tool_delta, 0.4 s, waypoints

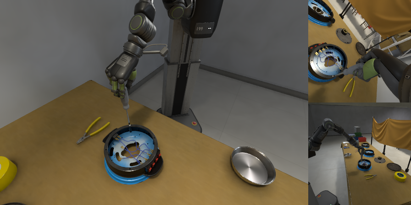R -100 315 411, -14 99 4, -51 -4 -86, 18, tips 18 32 113, 25 65 113, 9 66 114, -12 41 61, -26 46 51. Camera 579, 1 66 75, 100 -2 0

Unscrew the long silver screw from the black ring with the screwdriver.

R497498500513496597485t505539479i498481494m497480492r500500500l500500500
